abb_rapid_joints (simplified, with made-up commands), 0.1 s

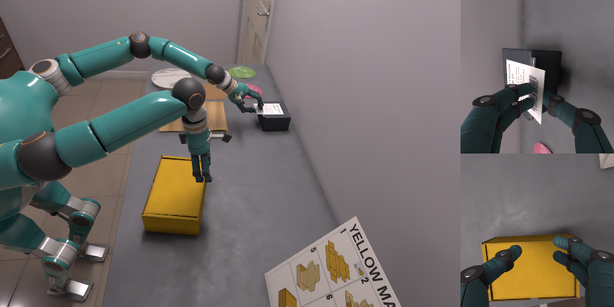R joints 142 33 -88 42 -76 93 -54, 681 -47 976, 18 0 -98, 6 -100 1, 41, tips 0 -30 145, 12 29 146, -12 29 146. L joints 127 70 -107 63 -104 37 -130, 816 417 881, 74 18 -65, -63 -15 -76, 7, tips 0 11 145, 12 -13 146, -12 -11 147. Torso joints 316. Base. Camera 758 -554 1537, -2 72 -69, 99 11 8
T_ROB_R: MoveAbsJ [142.0,32.9,-88.0,42.2,-76.3,93.3,-53.6], v10, fine, tool0;
T_ROB_R: g_MoveTo 41.5;
T_ROB_R: Set_thumb [0.0,-29.7,145.3];
T_ROB_R: Set_index [11.5,28.9,146.3];
T_ROB_R: Set_middle [-11.5,29.0,146.4];
T_ROB_L: MoveAbsJ [127.2,70.0,-107.0,62.7,-103.8,37.1,-129.6], v10, fine, tool0;
T_ROB_L: g_MoveTo 6.7;
T_ROB_L: Set_thumb [0.0,11.4,145.4];
T_ROB_L: Set_index [11.5,-13.5,146.3];
T_ROB_L: Set_middle [-11.5,-11.4,146.9];
Set_torso [315.6];
Set_base [0.0,0.0,0.0];

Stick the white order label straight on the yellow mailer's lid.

T_ROB_R: MoveAbsJ [142.0,32.9,-88.0,42.1,-76.3,93.3,-53.7], v10, fine, tool0;
T_ROB_R: g_MoveTo 42.0;
T_ROB_R: Set_thumb [0.0,-30.0,145.4];
T_ROB_R: Set_index [11.5,29.1,146.3];
T_ROB_R: Set_middle [-11.5,29.4,146.0];
T_ROB_L: MoveAbsJ [127.2,69.9,-107.0,62.7,-103.7,37.1,-129.7], v10, fine, tool0;
T_ROB_L: g_MoveTo 0.0;
T_ROB_L: Set_thumb [0.0,7.8,145.4];
T_ROB_L: Set_index [11.5,-9.5,146.3];
T_ROB_L: Set_middle [-11.5,-8.0,146.5];
